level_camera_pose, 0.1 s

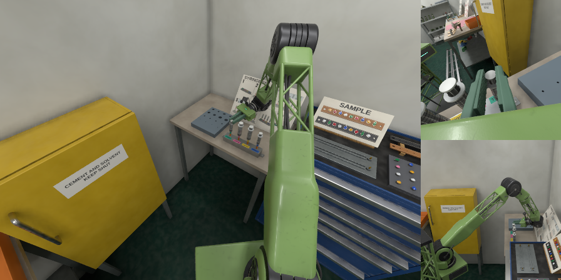R 117 595 768, -82 25 -52, -54 -2 84, 17. Base. Head -5 44. Camera 742, 0 69 72, 100 0 0
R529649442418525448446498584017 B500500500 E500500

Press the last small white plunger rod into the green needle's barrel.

R529648442419526448446499584000
